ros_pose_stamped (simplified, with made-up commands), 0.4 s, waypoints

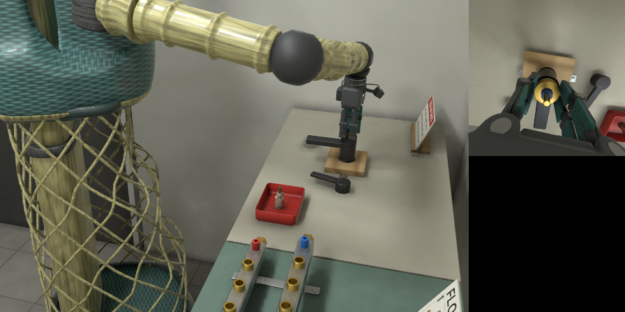R 766 -154 121, 0 0 -100, -53 -85 0, 40. Base. Camera 203 -1614 842, 12 87 -47, 99 -14 0
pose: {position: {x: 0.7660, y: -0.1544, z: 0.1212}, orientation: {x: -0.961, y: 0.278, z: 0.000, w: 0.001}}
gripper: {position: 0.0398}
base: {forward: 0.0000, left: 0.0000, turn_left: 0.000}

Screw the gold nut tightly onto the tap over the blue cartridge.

pose: {position: {x: 0.7665, y: -0.1551, z: 0.1208}, orientation: {x: -0.811, y: 0.586, z: -0.004, w: -0.001}}
gripper: {position: 0.0301}
